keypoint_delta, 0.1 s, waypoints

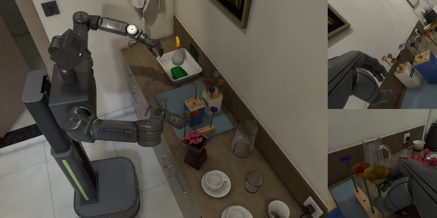R 65 1183 922, 45 72 52, 78 -4 -63, 18, tips 13 24 105, 20 54 106, 5 55 105, -8 34 55, -17 33 50. L -75 1067 1314, 44 87 -24, -76 50 41, 24, tips 12 -21 105, 20 -58 105, 5 -57 105, -8 -34 55, -18 -33 50. Base. Camera 1394, -3 76 65, 100 4 0

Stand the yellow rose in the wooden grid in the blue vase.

R501500499508499493489500509t499507500i500493500m500493500r500500500l499500499 L500500500500499499500500499t500500500i500500500m500500500r500500500l500500500 B500500500
